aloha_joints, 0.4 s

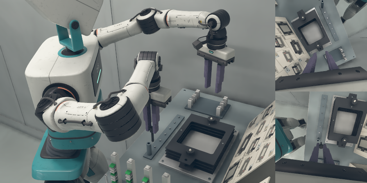R joints 119 42 -99 125 -67 86 21, 334 -141 131, 0 0 -100, 86 -50 0, 16. L joints 110 -3 -98 40 -70 100 -96, 566 17 190, 0 0 -100, -65 76 0, 39. Torso joints 352. Base. Camera 348 -1000 828, -5 84 -53, 100 2 -6
[1.926, -0.048, -1.703, 0.706, -1.226, 1.747, -1.673, 0.30, 2.076, 0.733, -1.734, 2.177, -1.163, 1.509, 0.359, 0.13, 0.352, 0.000, 0.000, 0.000]

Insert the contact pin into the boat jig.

[1.926, -0.047, -1.703, 0.709, -1.226, 1.745, -1.671, 0.30, 2.037, 0.825, -1.785, 1.969, -1.234, 1.574, 0.070, 0.07, 0.353, 0.000, 0.000, 0.000]
